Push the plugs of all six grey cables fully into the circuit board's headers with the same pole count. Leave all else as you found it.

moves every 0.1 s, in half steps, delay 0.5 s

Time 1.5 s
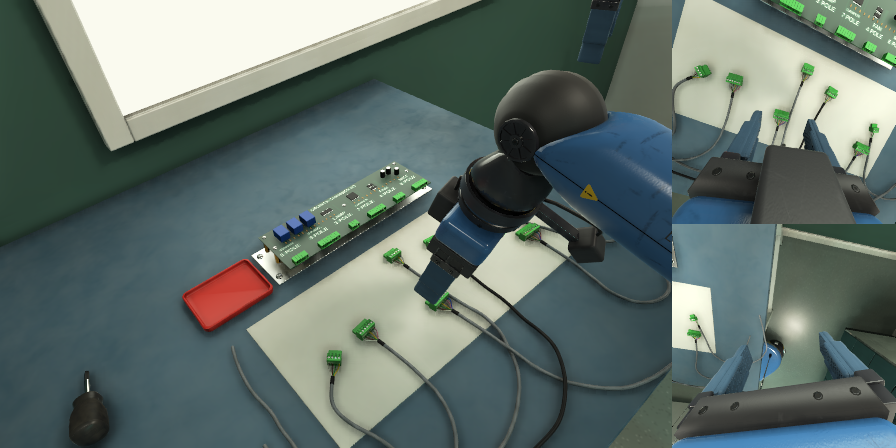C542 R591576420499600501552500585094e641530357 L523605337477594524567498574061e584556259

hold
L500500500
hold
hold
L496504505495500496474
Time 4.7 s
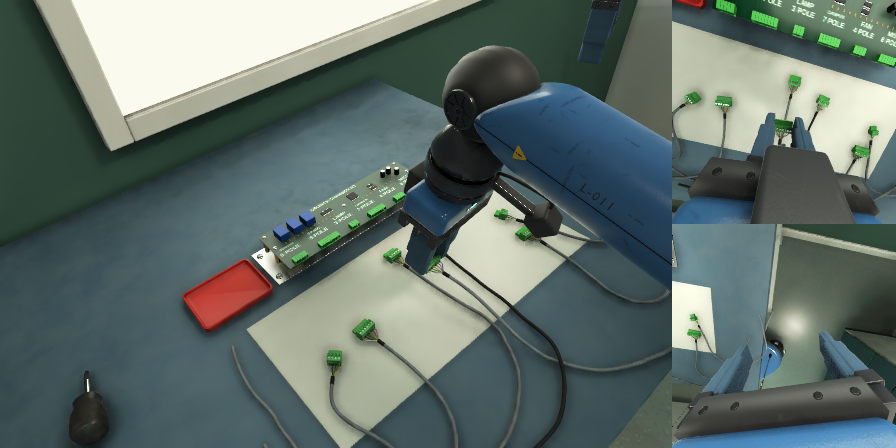C542 R591576419499600501552500585094e641530357 L517603352485597517575500566026e573554275

L486520522
L492512510
L496504505
hold
hold
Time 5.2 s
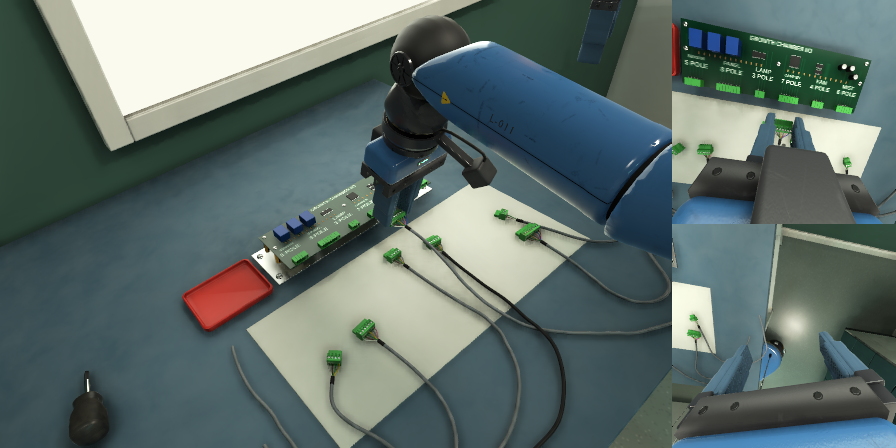C542 R591576420499600501552500585094e641530357 L510606369485597518579500562026e563547291

hold
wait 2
L496498505
L494498509
L492498510
L493500507
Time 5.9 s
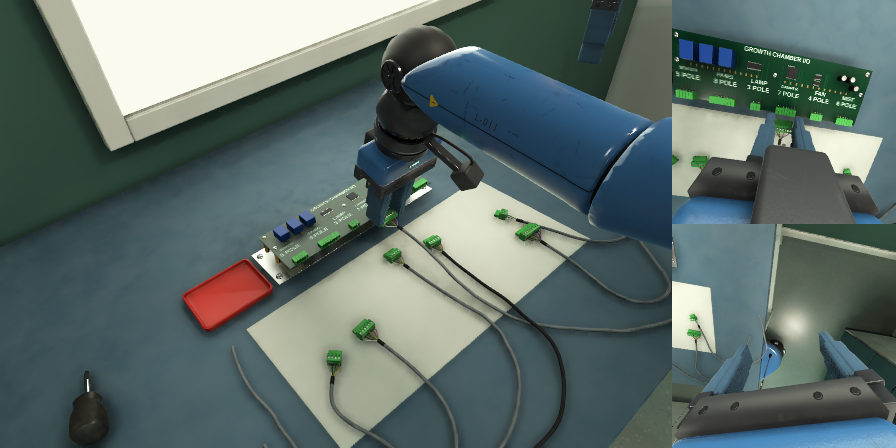C542 R591576419499600501552500585094e641530357 L509608370485597519579500562026e562546293

L493500507503500501500
L491502511505500504500
L487502516506500506500
L485504520
L485504520505500504500
L483504518
